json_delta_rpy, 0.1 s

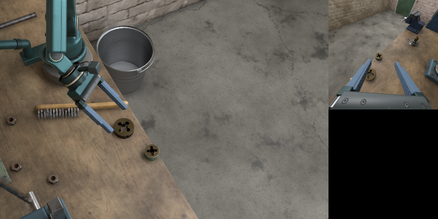R 297 4 152, 64 43 -64, 58 -81 4, 69. Camera 859 -317 1276, -40 34 -85, 50 86 11

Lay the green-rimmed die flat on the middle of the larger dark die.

{"arm": {"position": {"x": 11.3, "y": 12.2, "z": -16.6}, "rotation": {"roll": 0.4, "pitch": -0.2, "yaw": 2.1}}}
